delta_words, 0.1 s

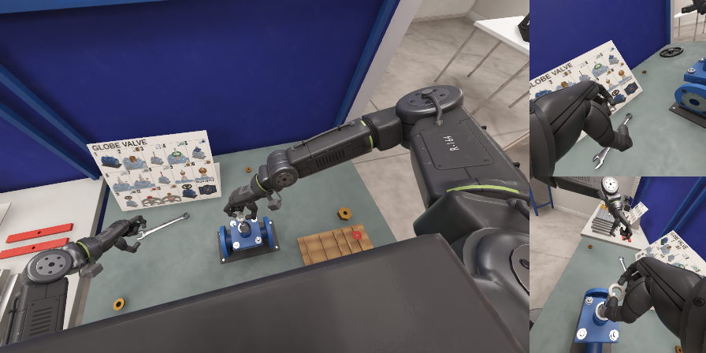R -68 538 194, -6 93 -37, -99 -1 13, 13, tips 15 21 91, 14 56 92, 5 37 56, -8 34 50, -18 34 45. L -365 594 159, 39 92 9, -11 14 -98, 24, tips 14 -14 91, 13 -65 91, 6 -36 62, -8 -34 55, -18 -33 50. Base. Head -13 58. Camera 796, 0 85 53, 100 0 0

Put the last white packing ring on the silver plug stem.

R right 1 down 3 near 2 close 4t500501499i500496499m500500500r500500500l500500500 L right 0 tipaway 0i500500500m500500499r500500500l500500500 B500500500 E500500
